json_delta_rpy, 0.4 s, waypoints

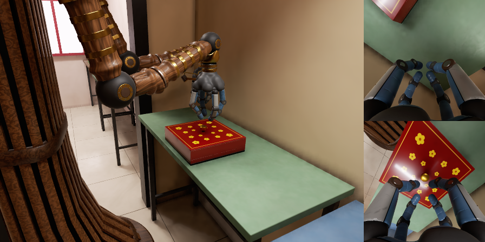R 544 -26 149, 0 0 -100, 100 1 0, 40, tips 0 -30 179, 30 0 179, 0 30 179, -30 0 179. L 650 279 121, 0 0 -100, -99 -14 0, 22, tips 0 21 179, 20 0 179, 0 -21 179, -20 0 179. Camera 164 -877 476, 28 89 -36, 95 -30 0

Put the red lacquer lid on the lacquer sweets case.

{"right": {"position": {"x": 45.7, "y": -65.6, "z": 1.4}, "rotation": {"roll": -0.1, "pitch": 0.3, "yaw": -0.1}, "thumb": {"thumb_x": 0.0, "thumb_y": -0.2, "thumb_z": -0.7}, "index": {"index_x": 0.1, "index_y": 0.0, "index_z": 0.0}, "middle": {"middle_x": 0.0, "middle_y": 0.1, "middle_z": 0.0}, "ring": {"ring_x": -0.2, "ring_y": 0.0, "ring_z": -0.6}}, "left": {"position": {"x": 0.3, "y": -0.2, "z": -0.1}, "rotation": {"roll": 0.1, "pitch": -0.1, "yaw": 0.4}, "index": {"index_x": -0.4, "index_y": 0.0, "index_z": -0.6}, "middle": {"middle_x": 0.0, "middle_y": 0.8, "middle_z": 0.0}}}
